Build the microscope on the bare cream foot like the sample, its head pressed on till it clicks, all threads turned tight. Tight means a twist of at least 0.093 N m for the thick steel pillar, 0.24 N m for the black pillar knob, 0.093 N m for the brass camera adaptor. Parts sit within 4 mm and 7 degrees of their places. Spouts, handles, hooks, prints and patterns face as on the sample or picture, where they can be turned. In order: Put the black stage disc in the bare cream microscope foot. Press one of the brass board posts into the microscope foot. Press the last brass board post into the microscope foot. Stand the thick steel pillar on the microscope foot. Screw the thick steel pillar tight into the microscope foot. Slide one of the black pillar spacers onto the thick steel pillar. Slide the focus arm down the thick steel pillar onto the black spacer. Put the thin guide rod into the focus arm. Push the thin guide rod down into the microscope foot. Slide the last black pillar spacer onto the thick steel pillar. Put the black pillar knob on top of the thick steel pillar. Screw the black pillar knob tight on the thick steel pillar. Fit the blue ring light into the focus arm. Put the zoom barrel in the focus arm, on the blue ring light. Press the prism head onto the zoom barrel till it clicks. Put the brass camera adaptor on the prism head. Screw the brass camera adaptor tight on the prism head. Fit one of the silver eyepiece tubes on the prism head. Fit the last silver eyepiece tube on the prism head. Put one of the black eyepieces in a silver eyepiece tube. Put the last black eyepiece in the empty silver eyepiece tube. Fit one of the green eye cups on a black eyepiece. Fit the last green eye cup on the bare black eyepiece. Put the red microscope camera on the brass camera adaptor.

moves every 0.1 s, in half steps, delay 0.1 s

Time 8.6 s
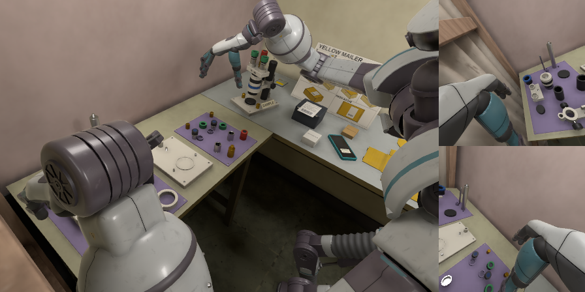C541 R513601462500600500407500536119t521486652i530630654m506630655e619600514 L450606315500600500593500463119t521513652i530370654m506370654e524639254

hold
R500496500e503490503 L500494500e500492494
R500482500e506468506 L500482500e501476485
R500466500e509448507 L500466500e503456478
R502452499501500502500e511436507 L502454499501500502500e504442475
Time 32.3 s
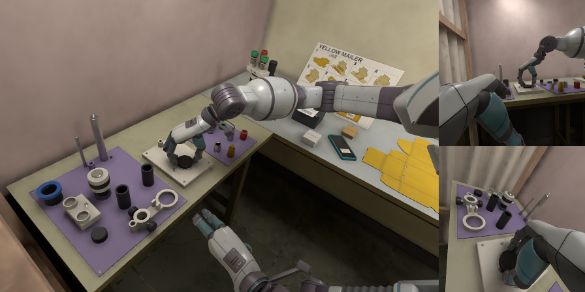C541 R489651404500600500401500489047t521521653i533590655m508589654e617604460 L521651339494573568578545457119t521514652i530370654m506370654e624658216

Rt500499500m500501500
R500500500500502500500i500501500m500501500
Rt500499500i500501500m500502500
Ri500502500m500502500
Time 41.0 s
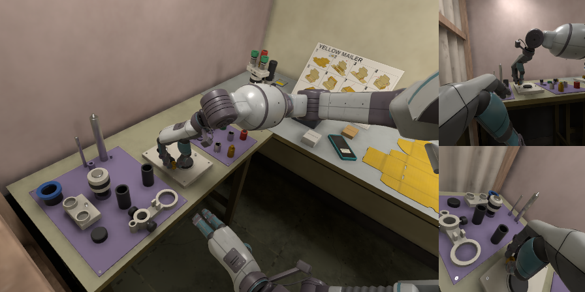C541 R482645394501600500403501523006t521542653i534568655m509570654e600611452 L521651339494573568578545457119t521514652i530370654m506370654e624658216

R501512497501498504500
R501514497
R500512500
R500512500
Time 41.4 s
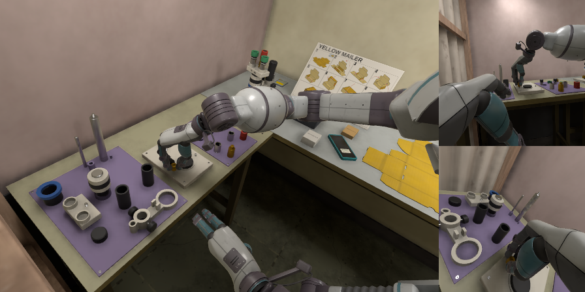C541 R482648393499600501403499523006t521542653i534568655m509570654e602612452 L521651339494573568578545457119t521514652i530370654m506370654e624658216

R500510500
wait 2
R500504500
hold
Rt503515495i497490496m500494497
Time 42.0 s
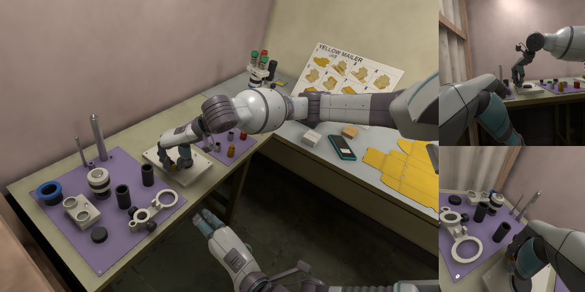C541 R482649393499600501403499523006t521542653i534568655m509569654e602613452 L521651339494573568578545457119t521514652i530370654m506370654e624658216

R500508500t503517495i497489496m500493497
R500512500
R500514500
R500514500m499493497
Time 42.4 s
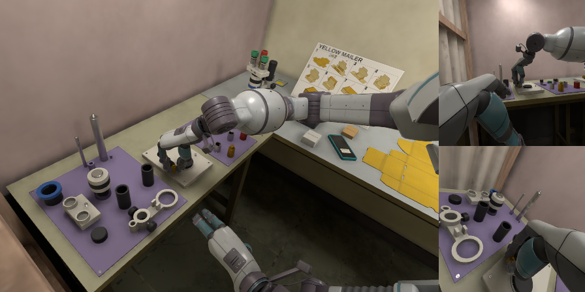C541 R482650393499600501403499523006t521542653i534567655m509569654e602613451 L521651339494573568578545457119t521514652i530370654m506370654e624658216

hold
hold
hold
R500504500t502509498i499495498m500497499
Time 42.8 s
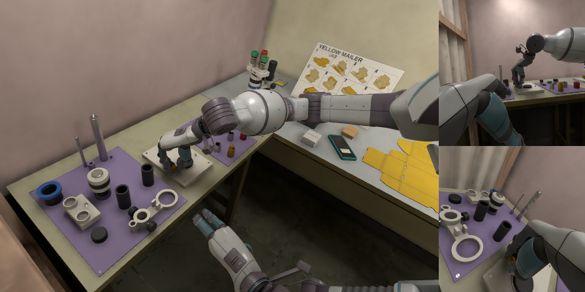C541 R482650393499600501403499523005t521542653i534567655m509569654e603613451 L521651338494573568578545457119t521514652i530370654m506370654e624658216

R500500500499502498500t501500500i500501500m501500500
R499500498t500499500m500501500
R501500497500502500500i500501500
Rt500499500m500501500
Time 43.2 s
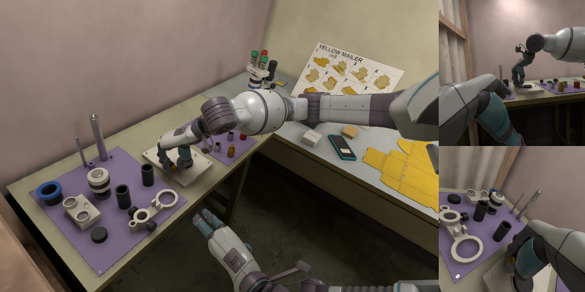C541 R482650393500600500403499524009t520540653i534569655m509571654e602613451 L521651339494573568578545457119t521514652i530370654m506370654e624658216

R500498500i500501500m500501500
R500490500t500495500i500505500m500505500
R500480500t501492500i501514500m500511500
R500466500500498500500i499514499m500513499e490482508
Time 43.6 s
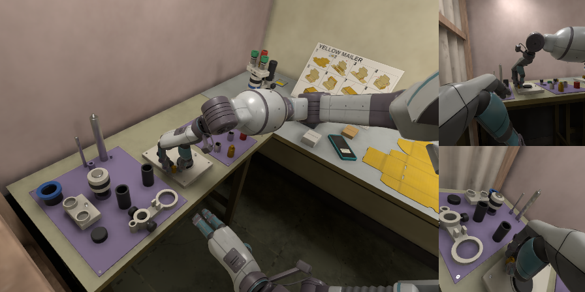C541 R482648393499600501403499524018t521536653i535574655m509576654e602613451 L521651339494573568578545457119t521514652i530370654m506370654e624658216

R500460500t501496500i499509500m500507500e489480510
R500466500t501500500i499502500
R499480498t500501500m500498501
hold
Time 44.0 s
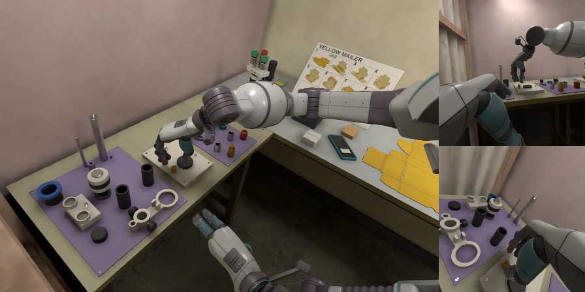C541 R482641393499600501403499523029t522533653i534583655m509583654e600610453 L521651339494573568578545457119t521514652i530370654m506370654e624658216

R500498500t500501500m500499500
hold
hold
R492498501
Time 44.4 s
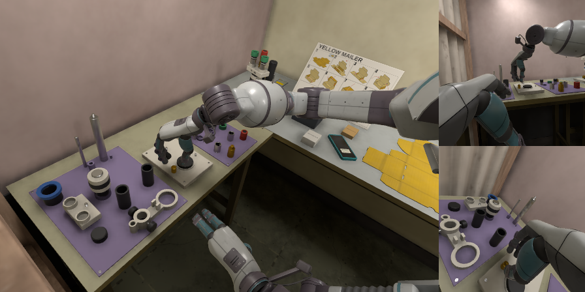C541 R482641393499600501403499523028t522534653i534582655m509582654e600610453 L521651339494573568578545457119t521514652i530370654m506370654e624658216

R484498503501500497500
R474502505
R470508506499500498500
R477512506499500498500
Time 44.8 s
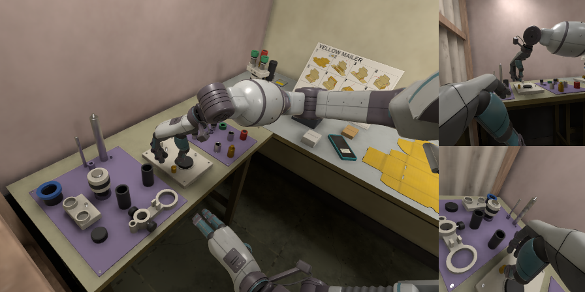C541 R477642394501600501403501523027t522534653i534582655m509582654e596610452 L521651339494573568578545457119t521514652i530370654m506370654e624658216

R487512505
R496512501
R500510500
R500510500
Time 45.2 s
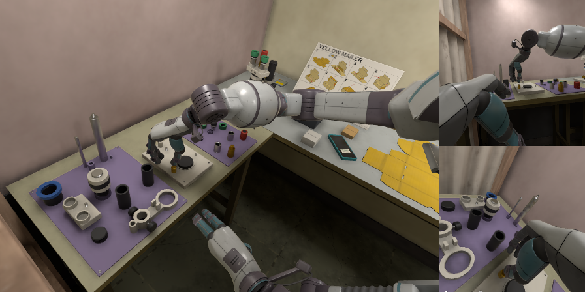C541 R476644395502600501403502523027t522534653i534582655m509582654e595611451 L521651339494573568578545457119t521514652i530370654m506370654e624658216

R500510500
R500512500
R500512500
R501516502
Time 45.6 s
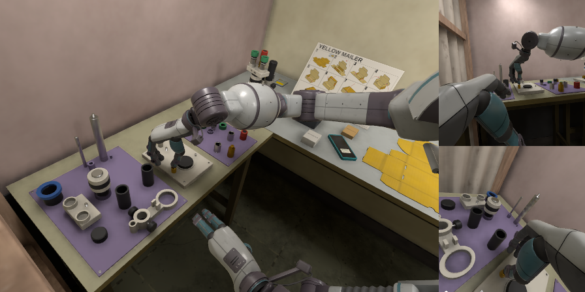C541 R476645395502600501403501523027t521534653i534582655m509582654e596611450 L521651338494573568578545457119t521514652i530370654m506370654e624658216

R501522502
R499526503t500500501
R499528503
R499528503
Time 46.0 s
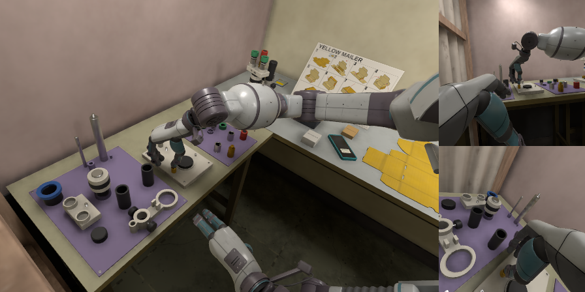C541 R476646395502600500403502523026t521535653i534582655m509582654e596612450 L522651338494573568578546457119t521514652i530370654m506370654e624658216

Rt501499501
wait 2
R499520503t501498501
R499510503
R499492503t502498501e503490508
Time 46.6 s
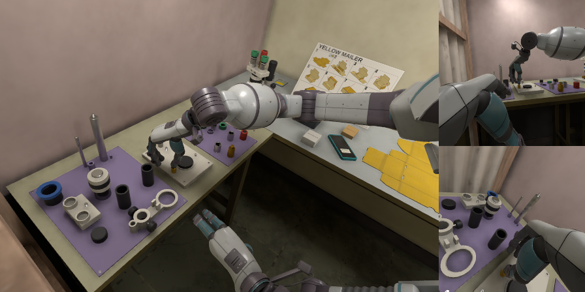C541 R476646395503600500403503523027t521535653i534582655m509582654e595612450 L521651338494573568578545457119t521514652i530370654m506370654e624658216

R499474503t502498501
R501462502
R502464499t499500500
R502476499t499501499
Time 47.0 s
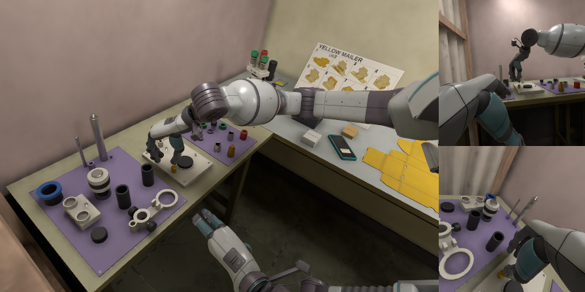C541 R476640395502600501403502523029t522533654i534582655m509582654e594609452 L521651339494573568578545457119t521514652i530370654m506370654e624658216

R499486498
R498496501
hold
hold
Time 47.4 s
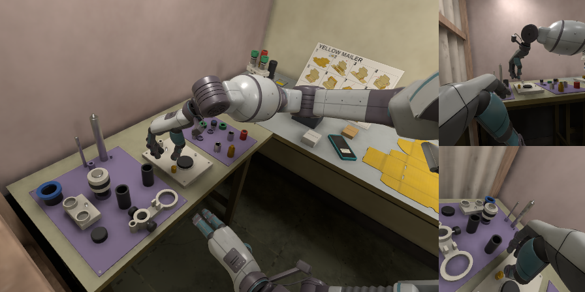C541 R475638395502600501403501523027t522534653i534582655m509582654e594608452 L521651339494573568578545457119t521514652i530370654m506370654e624658216

hold
R502488506500502500500t500497500i500503500m500504500
R505476515500504500500
R513472536500508500500t500497500
R522480558500512500500
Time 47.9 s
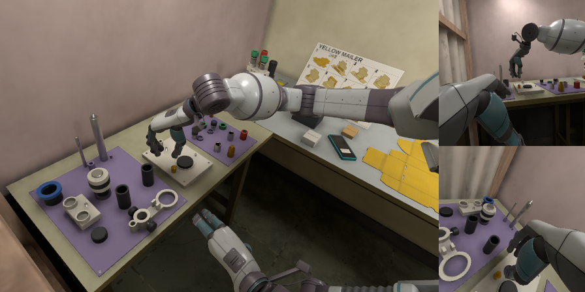C541 R476634397501600501403501525033t521531653i534585655m509585654e595606453 L521651339494573568578545457119t521514652i530370654m506370654e624658216

R531492582500518500500e554476532
R536502597500522500500e565476534
R537506606500526500500e568478531
R537508606500528500500e566480526
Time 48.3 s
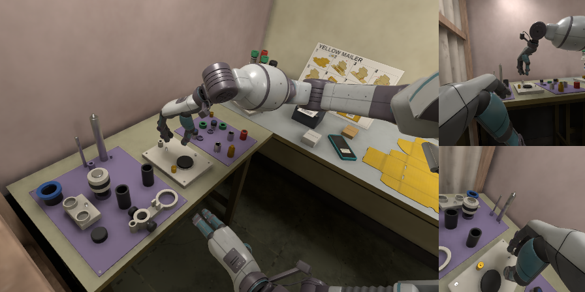C541 R484633417501600500409501540034t521530653i534585655m509586654e608602459 L521651339495573568578545457119t521514652i530370654m506370654e624658216

R537510606500530500500e563478522
R537510606500532500500e560478521
R539510605500532500500e555478519
R539508605500532500500e552476516
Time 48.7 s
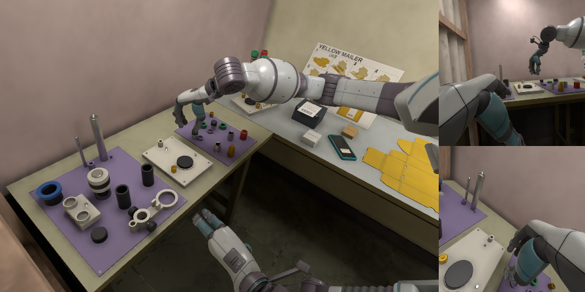C541 R492635436501600500418501558034t521530653i534585655m509586654e621597464 L521651338495573568578545457119t521514652i530370654m506370654e624658216

R539510605500532500500e550476514
R537508606502532499500e544476512
R537512606502528499500e542478511
R537508606502526499500e542476511
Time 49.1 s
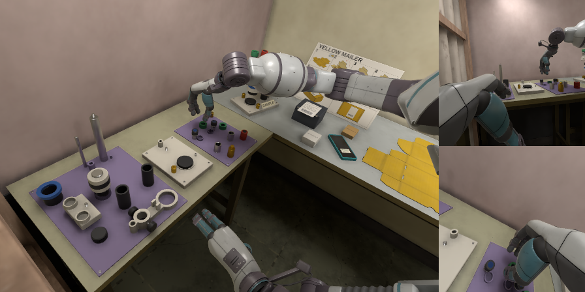C541 R501637458501600499434501575034t521530653i534585655m509586654e631592466 L521651339495573568578545457119t521514652i530370654m506370654e624658216

R537510599500522500500e537478508
R531510589500518500500e534480507
R525514572502512499500e523484505
R519520555502508499500
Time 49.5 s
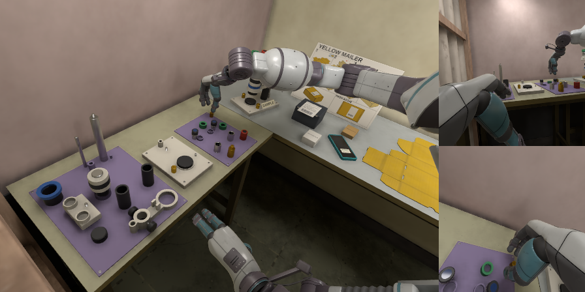C541 R509639480501600499446502584034t521530653i534585655m509586654e638588467 L521651339494573568578545457119t521514652i530370654m506370654e624658216

R511522532
R508522516
R502514506
hold
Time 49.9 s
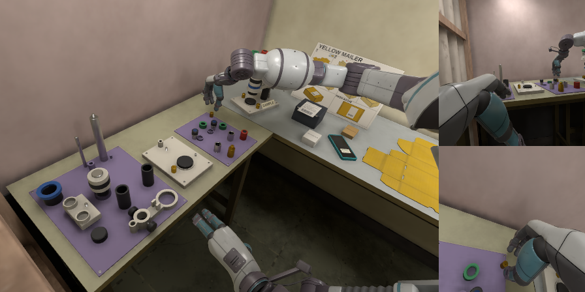C541 R511643484501600499447501585034t521530653i534585655m509586654e640588467 L521651339494573568578545457119t521514652i530370654m506370654e624658216

hold
hold
R500508500
R501520502
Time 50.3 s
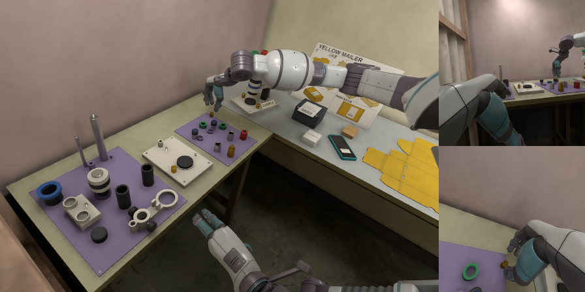C541 R511644484501600500447501585034t521530653i534585655m509586654e640588467 L521651339494573568578545457119t521514652i530370654m506370654e624658216

R501532502502502499500
R501536502503502501500
R498536501
R499530503
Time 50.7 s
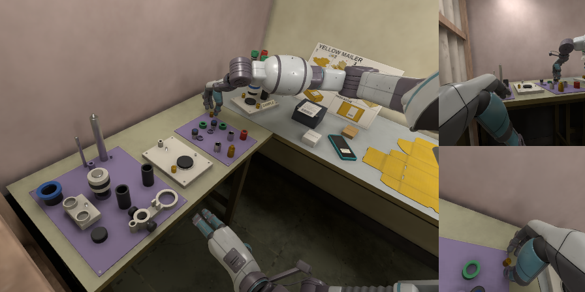C541 R511651485501600501448500585034t521530653i534585655m509586654e640591466 L521651339494573568578545457119t521514652i530370654m506370654e624658216

R501522502
R501512502
R500506500
hold
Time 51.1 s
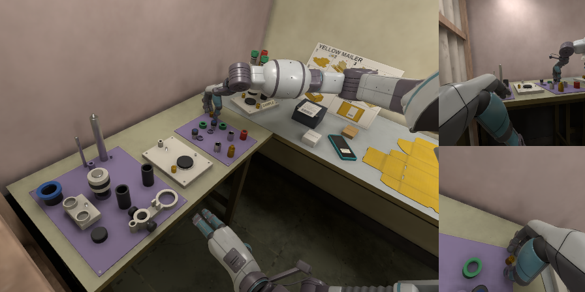C541 R511654485501600501448500585034t521530653i534585655m509586654e640592466 L521651339494573568578545457119t521514652i530370654m506370654e624658216

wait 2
Rt500504500i500496500m500497500
Rt500505500i500495500m500495500
Rt500505500i500495500
Rt500504500i500494500m500495500
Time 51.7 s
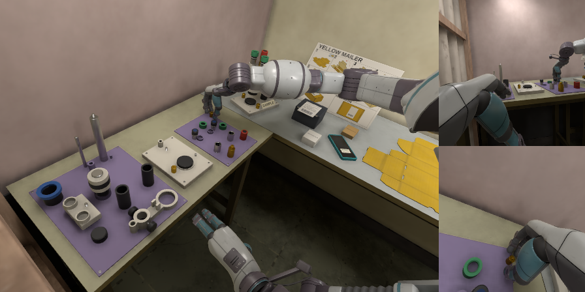C541 R511654485501600501448500585027t522534653i534581655m509582654e640592466 L521651339494573568578545457119t521514652i530370654m506370654e624658216

Rt500503500i500495500m500495500
Rt500503500i500494500m500495500
Rt500503500i500494500m500495500
Rt500504500i500494500m500495500
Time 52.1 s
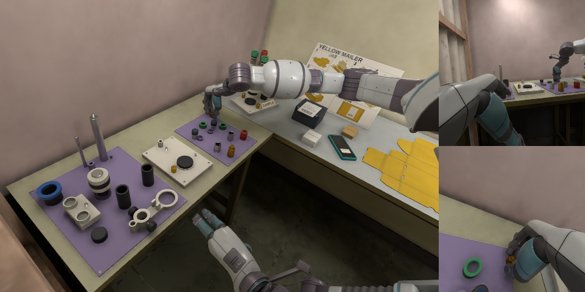C541 R511654485501600501448500585016t522538653i534574655m509576654e640592466 L521651339494573568578545457119t521514652i530370654m506370654e624658216

Rt500504500i500494500m500495500
Rt500504500i500494500m500495500
Rt500499500i500499499m500495500
Rm500495500
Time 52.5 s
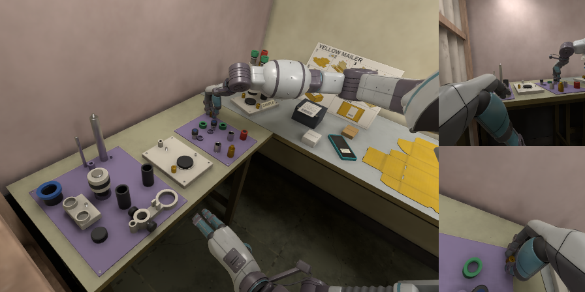C541 R511654485501600501448500585009t521540653i534570656m509571655e640592466 L521651339494573568578545457119t521514652i530370654m506370654e624658216

Rt500505499i499496499m500499499
Rt500511497i499493498m500499498
R500500500t501513496m500499498
Rt501512497i499493498m500497498
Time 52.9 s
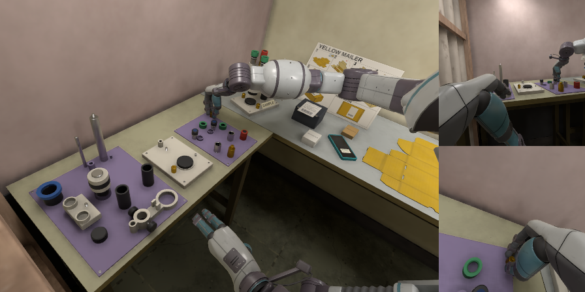C541 R511654485501600501448500585007t521541653i534568655m509570654e640592466 L521651339494573568578545457119t521514652i530370654m506370654e624658216

R500492500
R500480500t501509498i498493498
R500462494
R498446482500498500500e496478508
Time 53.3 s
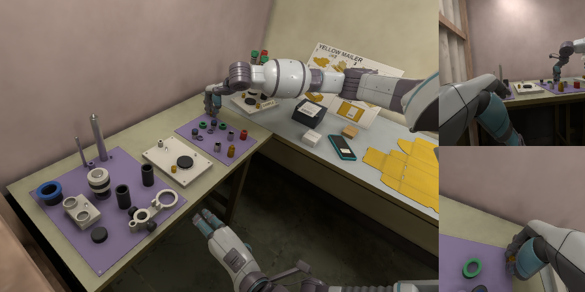C541 R511652485501600501448500585007t521542653i535568655m509570654e640591466 L521651339494573568578545457119t521514652i530370654m506370654e624658216

R494438460500494500500
R489442432500492500500
R485454408499490498500
R483466398499488498500t502511497i498493497m499495498
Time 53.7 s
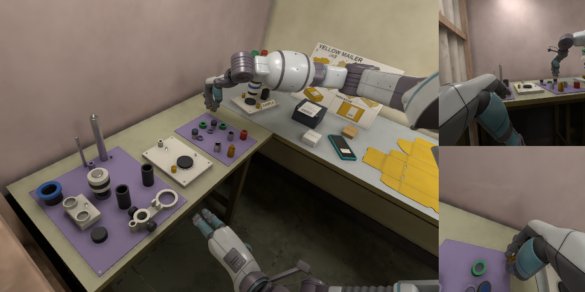C541 R509640474500600501444499583007t521542653i534568655m509570654e638589467 L521651339494573568578545457119t521514652i530370654m506370654e624658216

R484478393499486498500t503513496i498492497
R483486391499486498500t503514496i498491497m499494498e463522492
R482490390498486501500m500495498e458524489
R482492390498486501500e453528487
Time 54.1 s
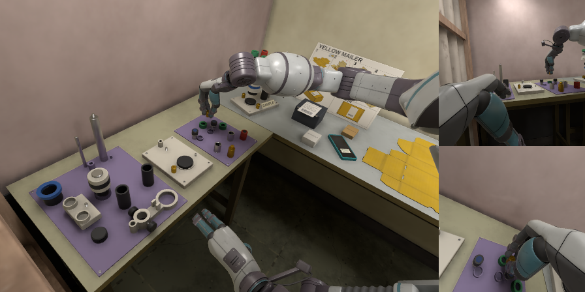C541 R505635452501600501437500577006t521542653i535568655m508569654e630594465 L521651339494573568578545457119t521514652i530370654m506370654e624658216

R482498390499486498500e447534482
R482502390499488498500e442536480
R483510396497490499500e445538477
R487522407497492499500t502512497m500496499e450540473
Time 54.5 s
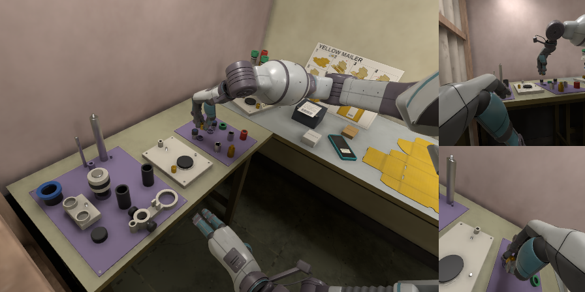C541 R501635429501600501430500571006t521542653i535568655m509569654e619601462 L521651339494573568578545457119t521514652i530370654m506370654e624658216

R489532427t502511497i497492497m500497499e464536475
R493542450500498500500t502509498m500498499
R495542474500498500500t502510497m499497498
R499534490i498492497
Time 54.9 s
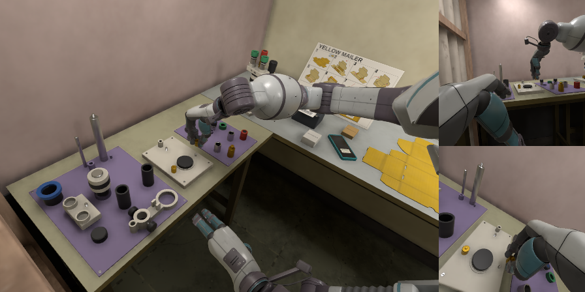C541 R498642415501600500428501569007t521541653i534568655m509569654e614608457 L521651339494573568578545457119t521514652i530370654m506370654e624658216

R499520498t503512497
hold
R500502500i498491497
hold
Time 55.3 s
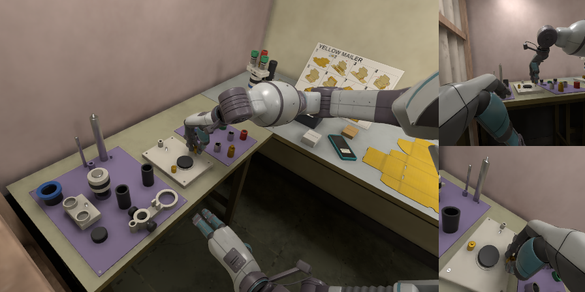C541 R498646415501600500427501569006t521542653i534568655m508569654e614609457 L521651339494573568578545457119t521514652i530370654m506370654e624658216

hold
R501504497501500502500t502512496i498490496
R502510495503500503500t502513496
R501512497
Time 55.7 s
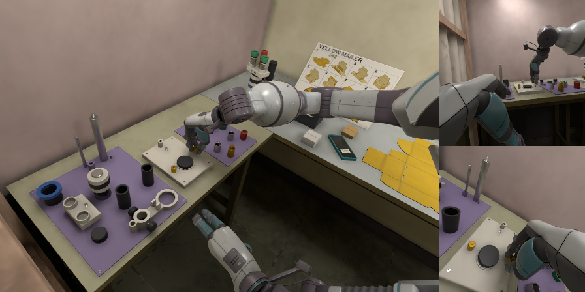C541 R498646415500600501427500569006t521542653i534568655m508569654e615610456 L521651339494573568578545457119t521514652i530370654m506370654e624658216

R500510500t503513496m500496499
R500510500
R500510500
hold
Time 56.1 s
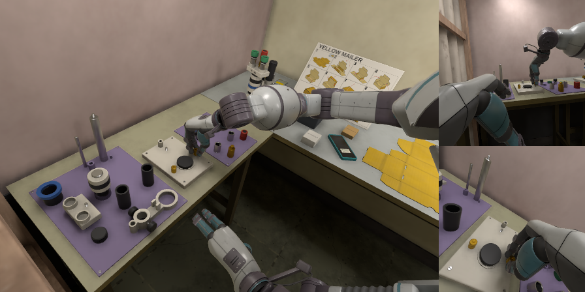C541 R498648414500600502427499569006t521542653i534568655m508569654e615610456 L521651339494573568578545457119t521514652i530370654m506370654e624658216

hold
hold
R500510500t504517495i497488496m500495498
R500514500t504518494i497488495m500495497
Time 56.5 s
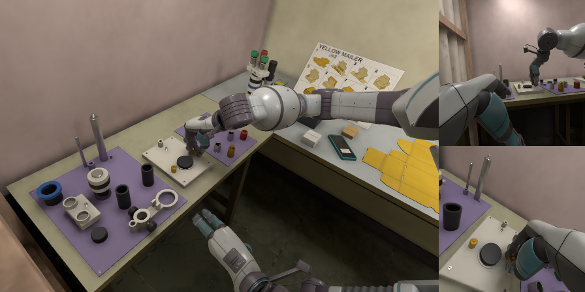C541 R498649414500600502427499569005t521542653i534568655m508569654e615610456 L521651339494573568578545457119t521514652i530370654m506370654e624658216

R502516499
R502514499
R500512500
hold
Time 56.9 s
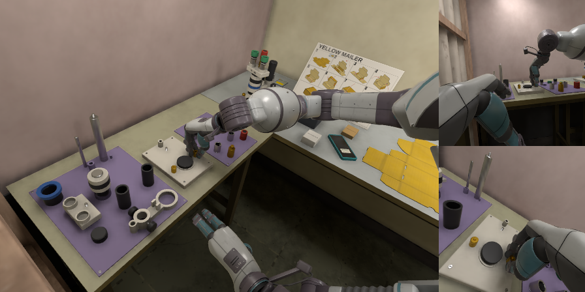C541 R498651414500600502427498569005t521542653i535567655m509569653e615611456 L521651338494573568578545457119t521514652i530370654m506370654e624658216

hold
R500504500t502509498i498494498m500497499
R500502500500502500500t500500501i500499500m500499500
R500502500t500499500i500501500m500501500
hold
R502502499500502500500t500500499i500501500m500501500
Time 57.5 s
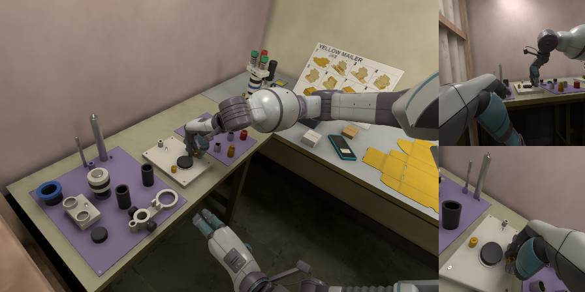C541 R498651414500600502428498569008t521540653i535569655m509570654e615611456 L521651339494573568578545457119t521514652i530370654m506370654e624658216

R500498500t500499500i500501500m500502500
R500490500t500495500i500505500m500506500
R500480500500498500500t501491500i500513499m500512500e496486508
R500468500i500515499m500511500
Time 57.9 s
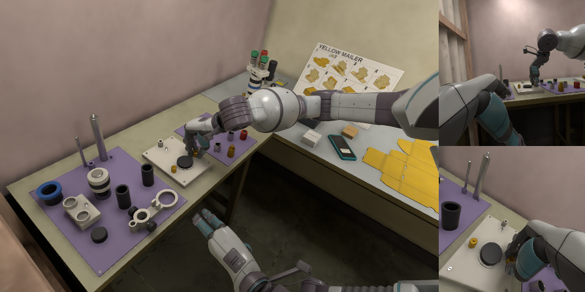C541 R498649414499600502428498570018t521536653i535574655m509576654e615610456 L521651339494573568578545457119t521514652i530370654m506370654e624658216

R500460500500498500500t500496500i499509500m500507501
R500466500t500501500i499502500m500502501
R500480500
R500492500
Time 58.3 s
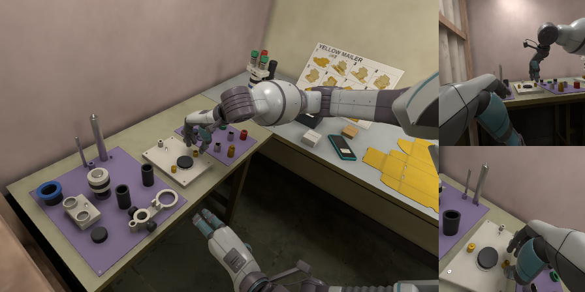C541 R498642414499600502428498569029t521533653i534583654m509583655e614608457 L521651339494573568578545457119t521514652i530370654m506370654e624658216

hold
hold
hold
R493496505499500498500
R487494511
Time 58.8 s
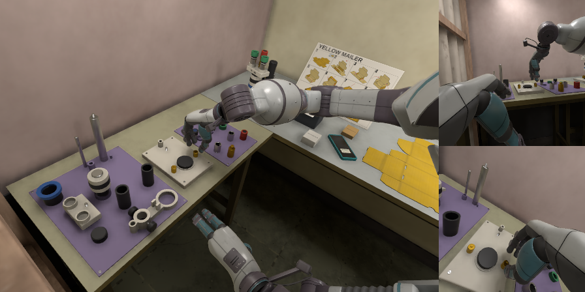C541 R498642414500600502428498569028t521534653i534582654m509582655e613608457 L521651339494573568578545457119t521514652i530370654m506370654e624658216

R481498517497500499500
R478506521497500497500
R483508517
R489510510
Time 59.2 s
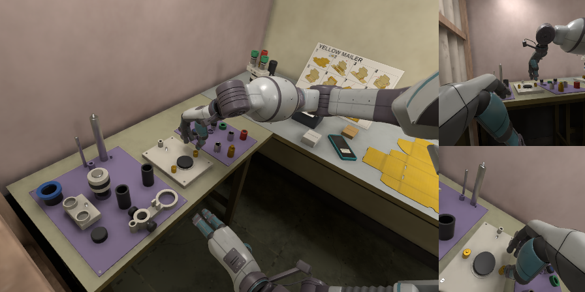C541 R494642418502600500428501569028t521534653i534582654m509582655e611608457 L521651339494573568578545457119t521514652i530370654m506370654e624658216

R497510503
R501510502
R500510500
R500512500
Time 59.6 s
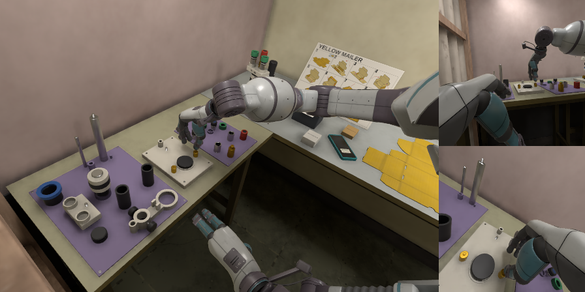C541 R494644419502600500428501569028t521534653i534582654m509582655e612608457 L521651339494573568578545457119t521514652i530370654m506370654e624658216

R500512500
R501512502
R501516502e505498502
R500520500
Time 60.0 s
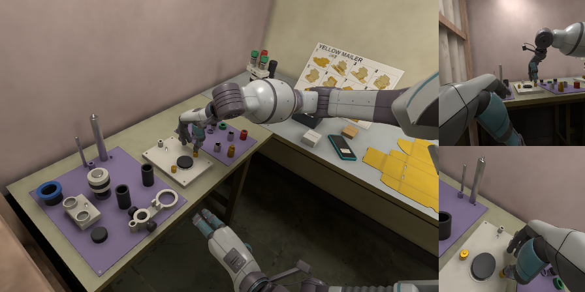C541 R494645419501600500428501569028t521534653i534582654m509582655e612609456 L521651338494573568578545457119t521514652i530370654m506370654e624658216

R498522501
R499526503t501500501
hold
hold
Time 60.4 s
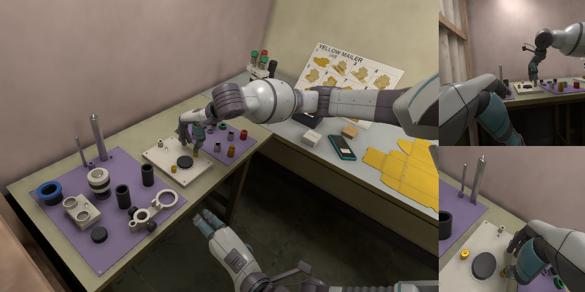C541 R494646419502600499428502569027t520534653i534582654m509582655e612608457 L522651338494573568578546457119t521514652i530370654m506370654e624658216

R499516503t502499501
R499506503
R499488503t502499501
R500472500t502499501
